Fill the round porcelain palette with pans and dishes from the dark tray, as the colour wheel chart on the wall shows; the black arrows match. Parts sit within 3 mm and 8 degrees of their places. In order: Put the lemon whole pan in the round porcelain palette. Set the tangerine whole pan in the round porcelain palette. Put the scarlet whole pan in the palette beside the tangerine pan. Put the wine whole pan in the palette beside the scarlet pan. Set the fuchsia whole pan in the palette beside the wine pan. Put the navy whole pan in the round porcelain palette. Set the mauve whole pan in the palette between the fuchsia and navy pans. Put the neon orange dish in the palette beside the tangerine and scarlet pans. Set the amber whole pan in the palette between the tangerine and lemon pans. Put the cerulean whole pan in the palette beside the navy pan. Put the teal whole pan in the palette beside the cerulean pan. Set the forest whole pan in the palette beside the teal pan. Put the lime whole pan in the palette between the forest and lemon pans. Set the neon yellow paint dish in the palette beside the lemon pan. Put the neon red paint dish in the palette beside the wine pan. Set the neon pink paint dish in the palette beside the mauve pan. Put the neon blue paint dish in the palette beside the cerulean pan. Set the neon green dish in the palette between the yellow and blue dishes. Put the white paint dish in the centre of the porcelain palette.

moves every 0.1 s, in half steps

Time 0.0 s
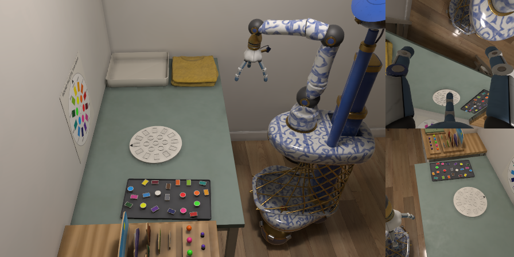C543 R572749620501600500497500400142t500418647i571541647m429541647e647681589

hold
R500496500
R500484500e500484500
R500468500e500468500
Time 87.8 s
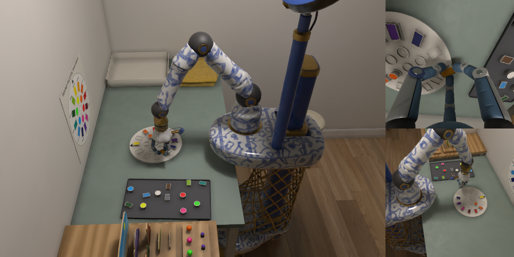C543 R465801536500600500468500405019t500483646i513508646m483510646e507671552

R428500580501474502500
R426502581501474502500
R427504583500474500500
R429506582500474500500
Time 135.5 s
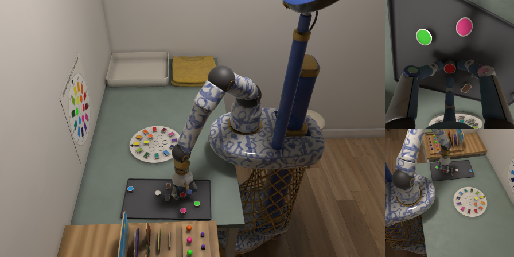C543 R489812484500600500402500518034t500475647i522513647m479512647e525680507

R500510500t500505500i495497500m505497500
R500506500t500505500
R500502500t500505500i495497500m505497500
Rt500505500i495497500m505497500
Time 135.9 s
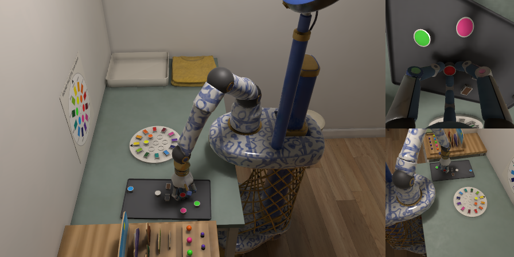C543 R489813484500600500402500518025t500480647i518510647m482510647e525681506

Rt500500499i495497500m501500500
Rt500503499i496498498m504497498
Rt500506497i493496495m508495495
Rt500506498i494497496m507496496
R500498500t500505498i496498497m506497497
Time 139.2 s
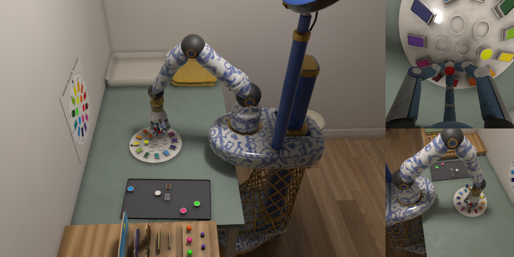C543 R457807577500600500402500521022t500481647i516509646m484510647e500678560

R502518496
R501512497t500504498i495498498m505496497
R500506500t500502499i498499499m502498499
R500504500t500499500i501500500m499500500
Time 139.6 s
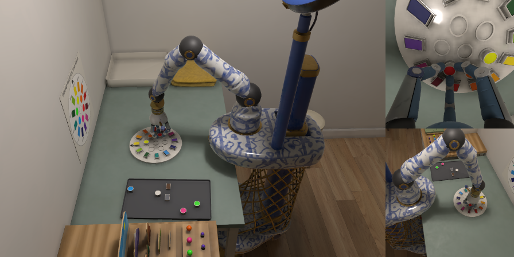C543 R458811577500600500402500521022t500481647i516509646m483510647e498679561

Rt500499500i501501500m499501500
Rt500498500i502501500m498501500
Rt500497500i502501500m498501500
Rt500495500i504502500m496502500
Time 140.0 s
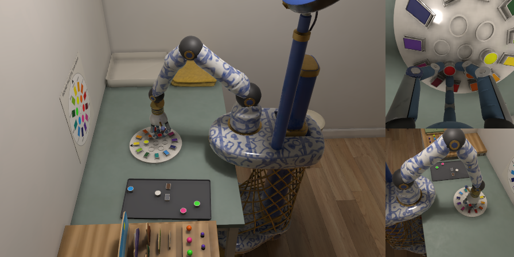C543 R458811577500600500402500521027t500479647i518510647m481511647e498679561

hold
Rt500498500
R500496500
R500484500
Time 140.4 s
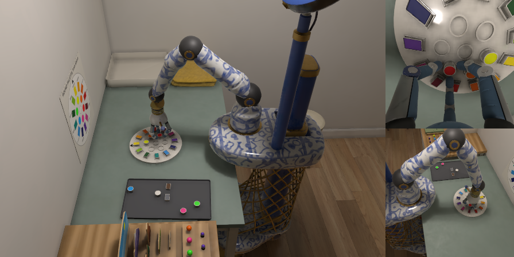C543 R458811577500600500402500521034t500475647i521512647m478512647e498679561

R504472491500494500500
R512468461500480500500
R521472428500470500500
R529478405500464500500
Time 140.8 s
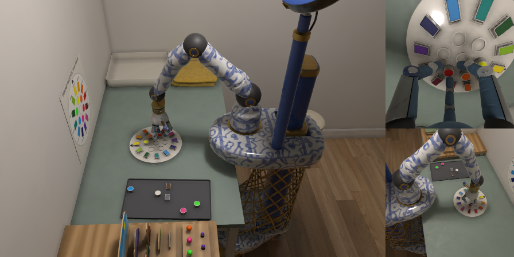C543 R460805569500600500400500508034t500475647i521512647m478513647e503674557

R532484394500462500500
R532488390500462500500
R533492387499464498500
R533494387499464498500
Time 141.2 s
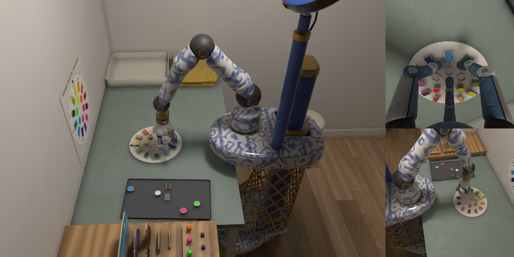C543 R465802549499600500401499484034t500475647i521512647m478513647e509670546

R534496389499464498500
R534496389500464500500
R534498389500462500500e523502443
R534500389500462500500
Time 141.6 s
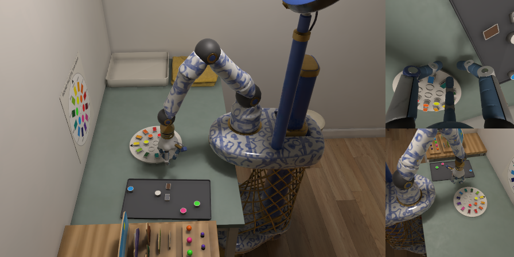C543 R473802523500600500410500456034t500475647i521512647m478513647e514670535

R534502389499464498500
R533502387499464498500
R534504389500464500500
R534506389498462501500
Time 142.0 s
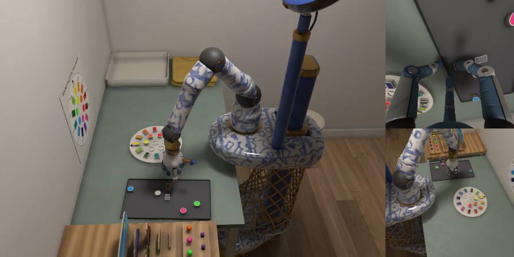C543 R479802502500600501423501436034t500475647i521512647m478513647e518672523

R532508390497462499500
R532510390497464499500
R532514394500464500500
R529516405500464500500
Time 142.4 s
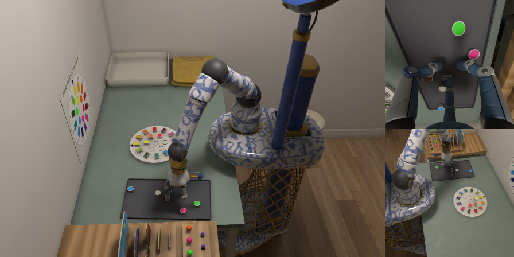C543 R485804478500600500443501418034t500475647i521512647m478513647e520678513

R522516425498466501500
R514516451498474501500
R510514473498482501500
R503510489
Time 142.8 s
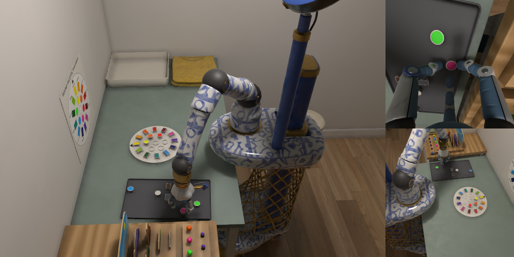C543 R490808464500600501464501407034t500475647i521512647m478513647e520683507

R501502497
R500500500499500498500
hold
hold
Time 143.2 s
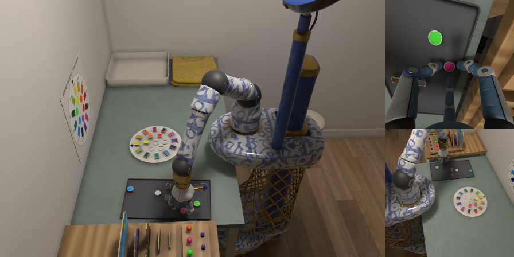C543 R490809463500600500465500406034t500475647i521512647m478513647e520684507

hold
R498510501
R498520501
R498520501
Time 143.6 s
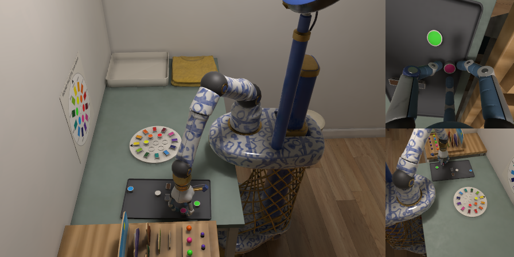C543 R490811463501600500465500406034t500475647i521512647m478513647e519685506

R497514499t500503500i497499500m503498500
R500510500t500506500i495497500m505497500
R500506500
Rt500506500i495497500m505497500
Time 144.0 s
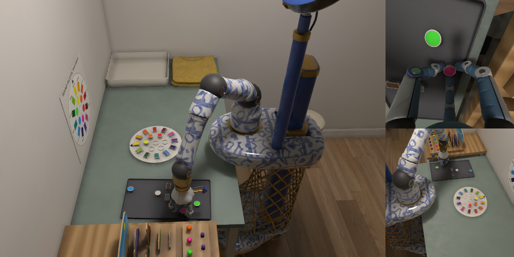C543 R489813463500600500465500406025t500480647i517510647m482510647e518687505

Rt500506500i495497500m505497500
Rt500502499i498499499m503499499
Rt500505497i494496496m507496496
Rt500506496i492495495m508495495
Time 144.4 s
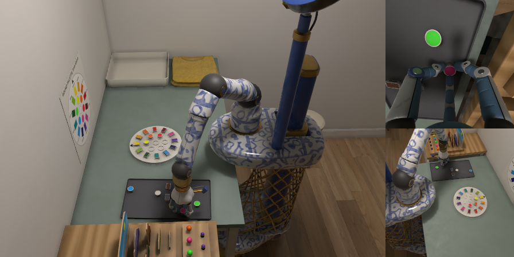C543 R489813463500600500465500406022t500481647i516509647m483510647e518687505

hold
Rt500505498i493497497
R500488500m507496497
R500474504
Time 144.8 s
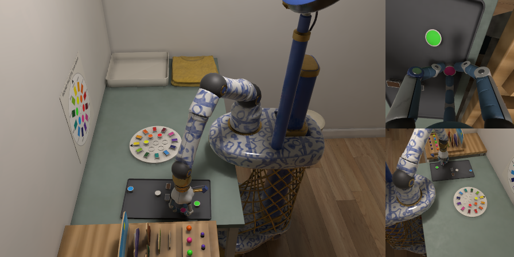C543 R489812463500600500465500406022t500481646i516509646m483509647e518686505

R495462524
R487458546500498500500
R481466575500496500500
R476474596500496500500
